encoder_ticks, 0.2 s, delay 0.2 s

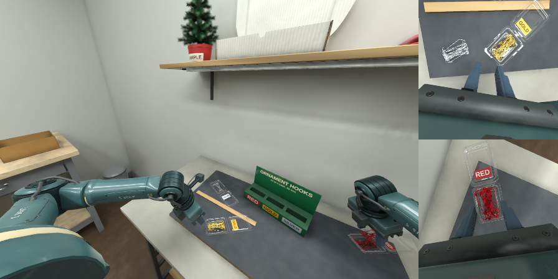R joints 65 30 -61 65 -139 95 90, 612 -313 73, 16 -35 -92, -90 -44 1, 47. L joints 49 66 -61 130 -121 74 35, 405 226 88, 34 -16 -93, -43 -90 0, 28. Torso joints 436. Base. Camera 112 40 549, 82 40 -41, 44 -90 0
2787,2387,1353,2783,469,3130,3072,47,2601,2803,1350,3522,672,2887,2446,28,436,0,0,2048

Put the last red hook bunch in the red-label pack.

2765,2378,1344,2770,460,3102,3081,44,2601,2803,1350,3522,672,2887,2446,28,436,0,0,2048
